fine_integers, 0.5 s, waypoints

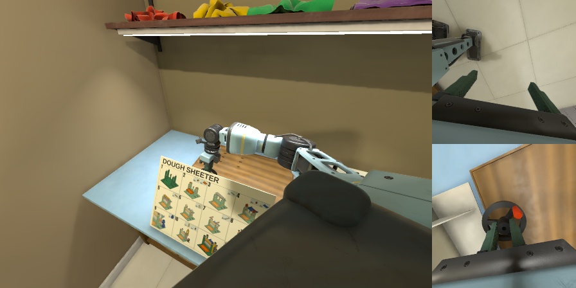R 529 -295 919, -1 19 -98, 45 -87 -17, 24. L 12 323 417, -1 0 -100, 2 100 0, 110. Base. Camera 101 -49 1447, 67 -46 -59, -57 -82 0
52887,-29518,91934,-28745,-6913,-535,2413,1249,32314,41670,-273,-31310,76,11000,0,0,0

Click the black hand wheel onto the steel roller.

50312,-29453,99859,-26655,-3083,-615,30,1331,32345,41686,-268,-31327,74,11000,-2,3,-7
